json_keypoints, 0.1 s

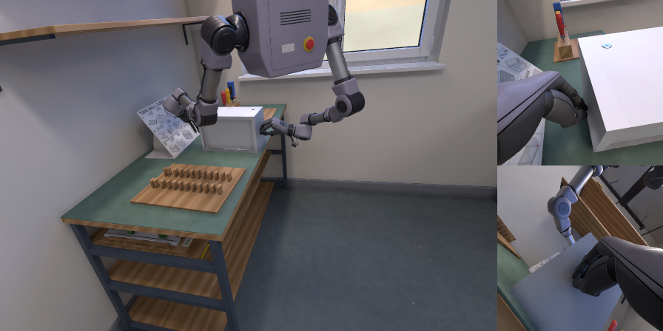R 275 -37 895, 70 63 -34, 1 47 88, 0, tips 14 37 124, 20 45 123, 5 45 122, -11 47 120, -29 53 109. L 528 197 905, -34 -32 -88, -79 61 9, 0, tips 15 -41 124, 21 -53 126, 5 -50 125, -11 -51 122, -29 -52 110. Base. Camera -891 624 1417, 80 -38 -47, -48 -87 -11
{"right": {"points": [191.3, -112.7, 936.2, 274.9, -41.6, 886.6, 275.0, -32.2, 904.3], "thumb": [13.5, 36.6, 123.9], "index": [20.3, 45.1, 123.0], "middle": [5.0, 45.3, 122.2], "ring": [-10.8, 47.4, 119.9], "little": [-29.2, 52.5, 109.1]}, "left": {"points": [568.9, 235.2, 1010.6, 519.7, 203.0, 905.5, 535.5, 190.9, 903.7], "thumb": [15.1, -41.5, 123.7], "index": [20.9, -52.7, 125.9], "middle": [5.0, -50.0, 125.2], "ring": [-11.1, -51.0, 121.6], "little": [-29.1, -51.9, 109.7]}, "base": [0.0, 0.0, 0.000]}

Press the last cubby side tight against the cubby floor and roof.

{"right": {"points": [201.6, -105.0, 933.1, 285.1, -34.0, 883.3, 285.3, -24.7, 900.9], "thumb": [13.6, 40.5, 122.5], "index": [21.3, 51.7, 125.3], "middle": [5.0, 49.2, 124.8], "ring": [-10.6, 50.5, 122.1], "little": [-29.2, 53.4, 109.0]}, "left": {"points": [561.4, 225.4, 1006.5, 509.1, 191.5, 903.5, 524.6, 179.0, 901.7], "thumb": [15.5, -44.4, 123.2], "index": [20.7, -48.3, 124.6], "middle": [5.0, -48.7, 124.2], "ring": [-11.6, -51.6, 121.6], "little": [-29.3, -52.3, 109.7]}, "base": [0.0, -0.1, 0.000]}
